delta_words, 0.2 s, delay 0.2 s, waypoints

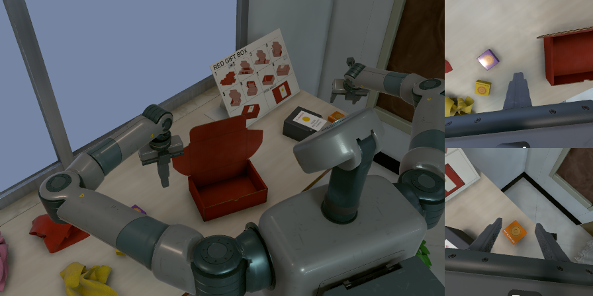R 490 1124 1490, 6 83 55, 99 0 -12, 77. L -184 1071 987, 0 100 0, 93 0 37, 0. Base. Camera 1233, 0 68 73, 100 0 0

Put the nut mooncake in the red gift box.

R left 5 down 28 cw 19 L right 1 down 1 tipaway 0 B500500500
